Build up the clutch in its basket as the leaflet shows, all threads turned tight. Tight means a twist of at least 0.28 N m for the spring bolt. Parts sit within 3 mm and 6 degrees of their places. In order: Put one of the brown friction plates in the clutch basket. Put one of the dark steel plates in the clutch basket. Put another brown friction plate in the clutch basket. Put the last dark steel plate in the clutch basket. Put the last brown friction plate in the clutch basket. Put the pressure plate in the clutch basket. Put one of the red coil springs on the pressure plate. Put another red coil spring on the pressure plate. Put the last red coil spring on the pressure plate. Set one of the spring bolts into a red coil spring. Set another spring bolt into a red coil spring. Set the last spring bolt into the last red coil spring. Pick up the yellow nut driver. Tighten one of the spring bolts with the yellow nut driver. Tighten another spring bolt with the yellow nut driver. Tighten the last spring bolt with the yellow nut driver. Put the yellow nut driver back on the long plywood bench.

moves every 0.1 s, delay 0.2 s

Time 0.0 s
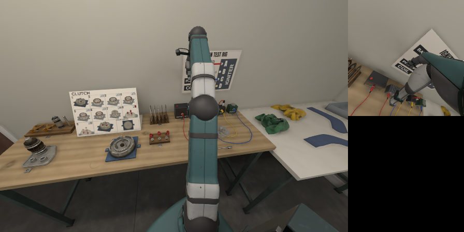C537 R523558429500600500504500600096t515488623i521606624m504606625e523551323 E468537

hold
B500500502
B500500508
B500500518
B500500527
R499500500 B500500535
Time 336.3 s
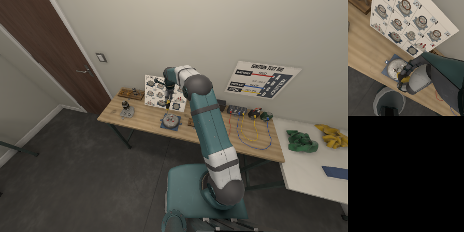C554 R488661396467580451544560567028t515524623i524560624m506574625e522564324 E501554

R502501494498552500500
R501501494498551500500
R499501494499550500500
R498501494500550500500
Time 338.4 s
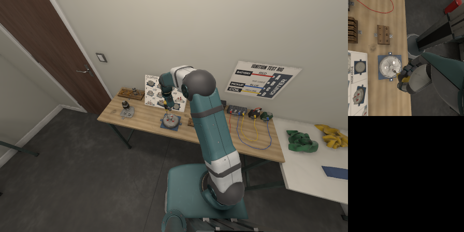C554 R488661393469582549543558430027t514525623i523559624m507573626e519556316 E501554

Rt500497500i500505500m500504500
R499501501t500494500i500513501m500508500
Rt501481500i501528501m500519499
R500500500500496500500t501485501i500523501m500513500
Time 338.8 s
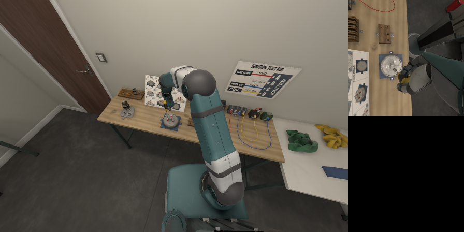C554 R488661394468580550543560432033t514521624i523562624m506576626e519556316 E501554

R501499501500489500500t500491500i500513500m500504499
R502499502500480500500m500498500
R503499503500471500500
R503500503500463500500m500499500
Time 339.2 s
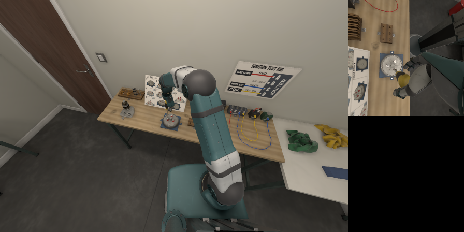C554 R488661394463580547550560437067t515506624i524587625m506589625e520556316 E501554

R503500504500456500500
R502500505501451501500
R501500506501449501500t501500500
R500500506500448500500
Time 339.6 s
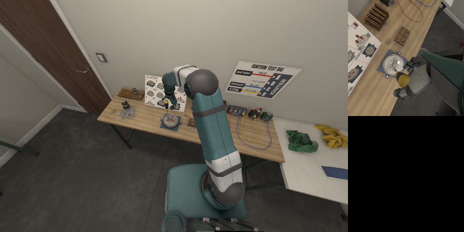C554 R488661395443580518576560475067t514506624i524587625m506588625e522557318 E501554

R499500506500448500500
R498500505500447500500
R496500504500446500500
R495500504500446500500
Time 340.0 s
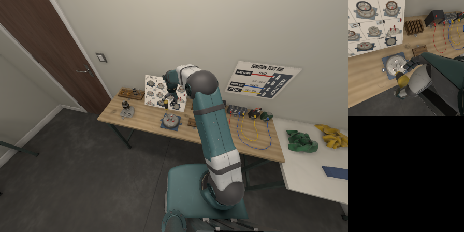C554 R488661395446580473571560536067t515506624i524587625m506588625e523561322 E501554

R495500503500445500500
R494500502500444500500
R494500501500444500500
R494500499500443500500
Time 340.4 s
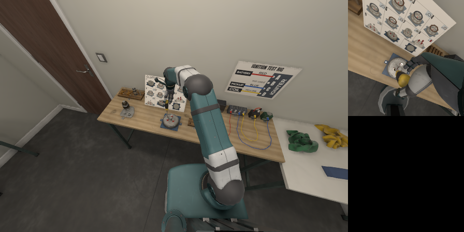C554 R487661396483580442523561576067t515506624i524587625m506588625e520568326 E501554

R494500497500443500500
R495499496500443500500
R496499496500442500500
R497500495500444500500
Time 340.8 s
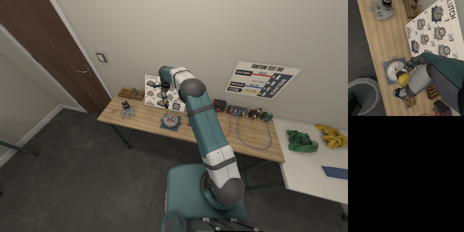C554 R487661396532580449458560567067t515506624i524587625m506588625e516572327 E501554

R498500495500450500500
R499500495500458500500
R500500497500469500500
R500500498500479500500
